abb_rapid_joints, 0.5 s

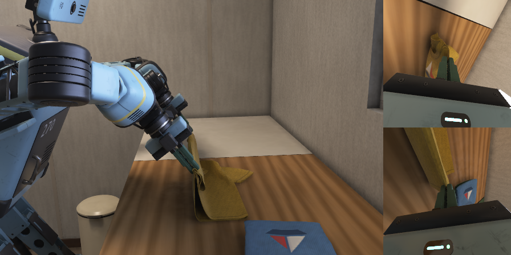R joints 137 47 -118 128 -127 69 2, 517 -205 941, 60 -2 -80, 80 0 60, 3. L joints 116 47 -94 128 51 -81 -6, 513 178 942, 59 -1 -81, 81 -1 59, 4. Torso joints 404. Base. Camera 500 -1097 1262, 2 97 -24, 100 -3 -3
T_ROB_R: MoveAbsJ [136.9,47.1,-118.4,128.3,-126.6,68.7,1.9], vmax, fine, tool0;
T_ROB_R: g_MoveTo 3.3;
T_ROB_L: MoveAbsJ [116.4,47.5,-94.4,128.1,50.8,-81.3,-5.8], vmax, fine, tool0;
T_ROB_L: g_MoveTo 3.7;
Set_torso [403.7];
Set_base [0.0,0.0,0.0];

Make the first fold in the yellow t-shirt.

T_ROB_R: MoveAbsJ [133.3,47.2,-122.7,134.9,-133.9,70.7,10.0], vmax, fine, tool0;
T_ROB_R: g_MoveTo 0.0;
T_ROB_L: MoveAbsJ [112.7,48.9,-99.1,134.8,44.8,-82.1,0.8], vmax, fine, tool0;
T_ROB_L: g_MoveTo 5.3;
Set_torso [400.4];
